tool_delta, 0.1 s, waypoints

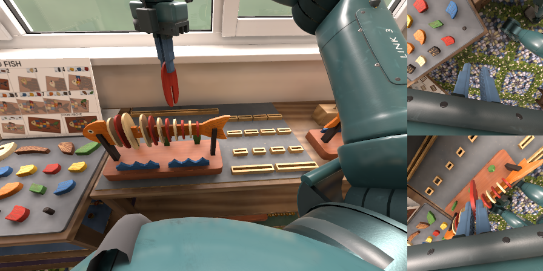R -89 139 384, 0 100 0, 88 0 -48, 5. L -411 183 80, -1 100 0, 73 1 -68, 17. Base. Head -24 45. Camera 1173, 0 71 71, 100 0 0

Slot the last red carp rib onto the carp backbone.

R476490488500500489500 L499500499499500499500 B500500500 E500500
